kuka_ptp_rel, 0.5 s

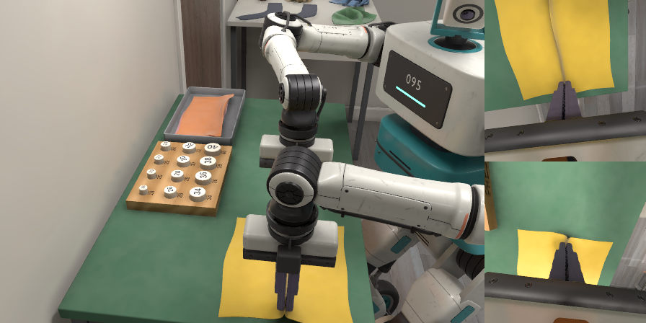R joints 102 0 -94 79 -79 84 14, 442 86 882, 3 7 -100, -90 43 0, 2. L joints 101 44 -96 79 -78 92 -81, 530 272 879, -4 -7 -100, -90 43 1, 2. Torso joints 254. Base. Camera 749 713 1468, -26 -79 -55, -95 31 0

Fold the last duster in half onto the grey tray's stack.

R: PTP_REL {A1 5.09, A2 -1.06, A3 4.11, A4 -4.11, A5 4.20, A6 6.07, A7 -1.86}
R: GRIP(0.0)
L: PTP_REL {A1 5.01, A2 -1.68, A3 2.62, A4 -3.44, A5 2.28, A6 7.02, A7 -0.50}
L: GRIP(2.1)
